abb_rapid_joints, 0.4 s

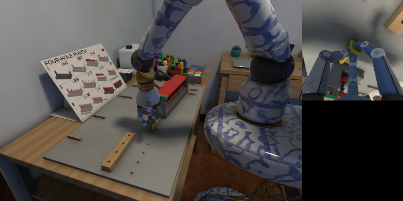R joints -47 35 -40 120 23 37 0, 432 60 52, -3 -15 -99, 99 -12 -2, 6, tips 0 -10 144, 22 1 149, 0 1 142. Torso joints 521. Base. Camera 211 643 453, 31 -84 -45, -94 -34 -3
MoveAbsJ [-47.3,35.2,-39.9,120.3,23.3,37.4,-0.4], vmax, fine, tool0;
g_MoveTo 6.4;
Set_thumb [0.0,-10.1,143.6];
Set_index [22.1,1.0,149.1];
Set_middle [0.3,1.3,142.0];
Set_torso [520.7];
Set_base [0.0,0.0,0.0];

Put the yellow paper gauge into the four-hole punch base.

MoveAbsJ [-49.7,38.0,-44.9,121.2,18.7,37.4,1.7], vmax, fine, tool0;
g_MoveTo 0.0;
Set_thumb [0.0,-1.3,139.2];
Set_index [-12.4,-7.5,131.2];
Set_middle [10.0,-6.1,133.2];
